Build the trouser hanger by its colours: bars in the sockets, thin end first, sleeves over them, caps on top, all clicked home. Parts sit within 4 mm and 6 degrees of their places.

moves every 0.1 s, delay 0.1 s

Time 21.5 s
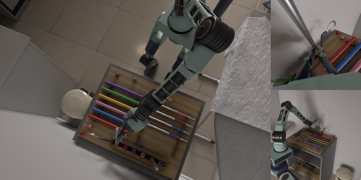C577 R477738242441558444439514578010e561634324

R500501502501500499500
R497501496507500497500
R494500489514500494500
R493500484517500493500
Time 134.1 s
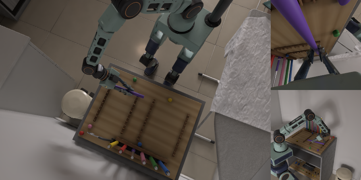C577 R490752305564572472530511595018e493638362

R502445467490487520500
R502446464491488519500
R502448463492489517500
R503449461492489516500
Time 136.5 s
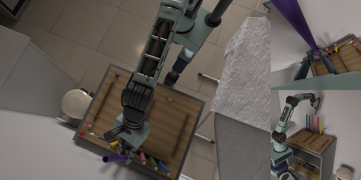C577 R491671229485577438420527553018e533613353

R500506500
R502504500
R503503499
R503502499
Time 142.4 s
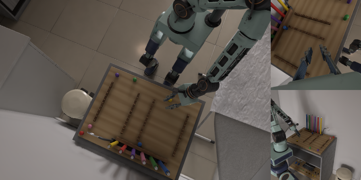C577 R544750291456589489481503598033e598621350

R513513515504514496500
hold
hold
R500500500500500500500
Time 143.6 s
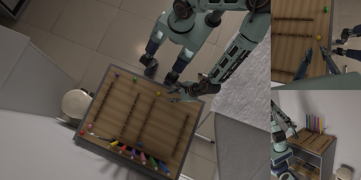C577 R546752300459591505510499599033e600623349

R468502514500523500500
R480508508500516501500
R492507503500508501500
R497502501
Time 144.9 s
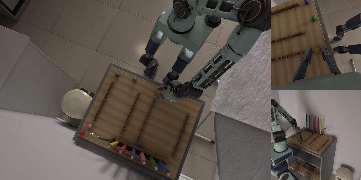C577 R532758306461591517540500592033e594629338

R500514499
R500509500
R500505500
hold
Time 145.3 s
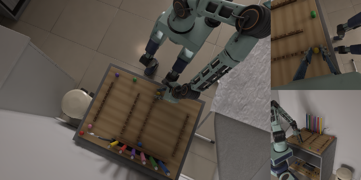C577 R532764305461591517540500592033e595633335

hold
R500500500500500500467
hold
hold
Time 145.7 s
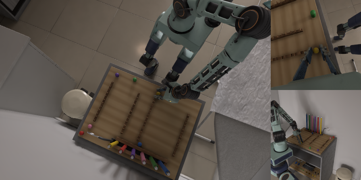C577 R532765306461591517540500592030e595633334

hold
hold
hold
hold
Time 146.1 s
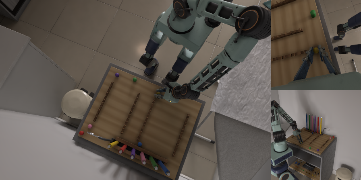C577 R532765306461591517540500592021e595633334

hold
R500493500
R499483499501498500500
R495468495502493501500
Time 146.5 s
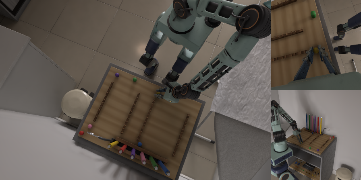C577 R532763306461591517539500592021e595632335

R491456490503488502500
R485451482504484502500
R478450474504483503500
R473452469504484503500
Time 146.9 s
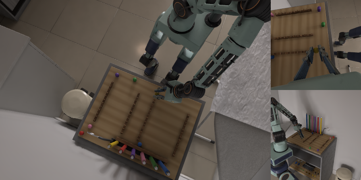C577 R527744300457589513521496598021e592623344

R472454467503485503500
R470455466503486503500
R469457465503487503500
R469459463502487502500
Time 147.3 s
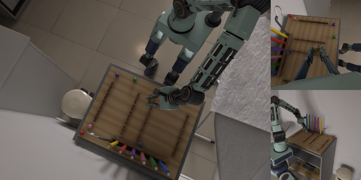C577 R514724285452587507499491600021e585618346

R469460462502487502500
R469462463502487502500
R468463462502487503500
R468464461502487503500
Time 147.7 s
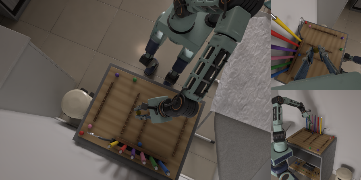C577 R501707269449586501480488597021e575617343

R467465459502487502500
R467468459502486502500
R467469458503484503500
R468475457503481504500
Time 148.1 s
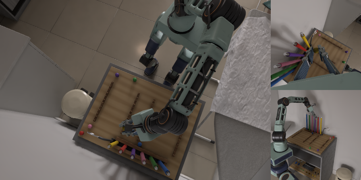C577 R486691251447585494461482590021e564623335

R470481458503479504500
R477489467502482503500
R486496479501487502500
R495499489500493502500
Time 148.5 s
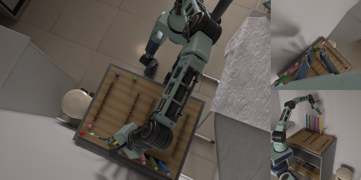C577 R475685236447583483439476576021e551632326

R499500496500497501500
hold
hold
hold
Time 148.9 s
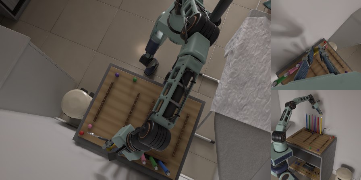C577 R474684234447582481436475573021e549633326

hold
R501504500
R501509501
R500509500
R500505500
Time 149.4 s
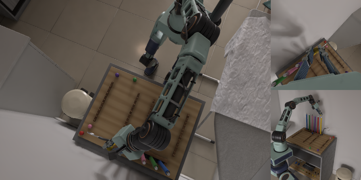C577 R474686234447582481436475573021e550633326

R499504501500500499500
R498503501
R497502501
R497502501500500499500
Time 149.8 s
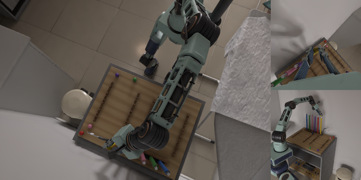C577 R474688234447583481436476573021e549633326

R497502501497500493500
R496502502494500487500
R496501502493500483500
R497501501493500484500
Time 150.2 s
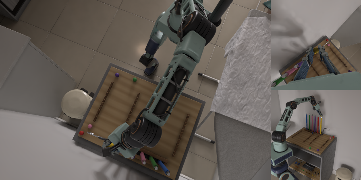C577 R473689235455587477434485574021e545632328

R498501500495500490500
hold
R501500500
hold
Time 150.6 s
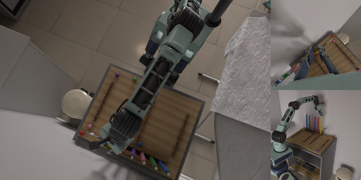C577 R472689235470591471433501574021e538631330

hold
R500504500
R500509500
R500511500
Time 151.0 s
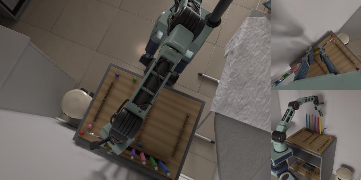C577 R472690235469591471433501574021e538631330

R500510500
R501510500
R500511500
R500506499
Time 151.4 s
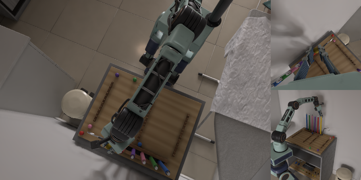C577 R472692235469590470433501574021e538630330

R500502499
R500499500
R501497500
hold
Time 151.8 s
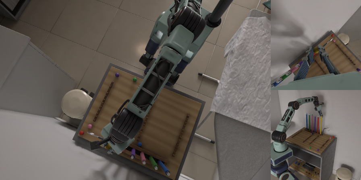C577 R472692235469591471433501574021e538631330

R500497500
hold
hold
R500499501
hold
